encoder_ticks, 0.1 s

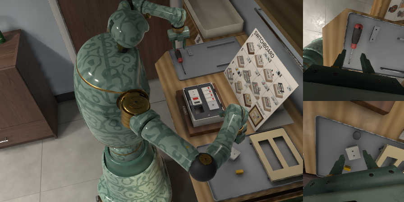R joints 88 62 -91 112 110 -98 -38, 457 -298 73, 0 0 -100, 87 49 0, 55. L joints 76 78 -72 120 116 -106 -15, 408 369 111, 0 0 -100, 100 -2 0, 44. Torso joints 267. Base. Camera 85 -1005 1242, 6 67 -74, 97 -21 -11
3054,2749,1017,3325,3299,935,1617,55,2914,2932,1231,3419,3369,843,1873,44,267,0,0,2048

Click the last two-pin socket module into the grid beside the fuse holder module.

3044,2757,1021,3314,3288,943,1585,55,2914,2932,1231,3419,3369,842,1873,44,267,0,0,2048
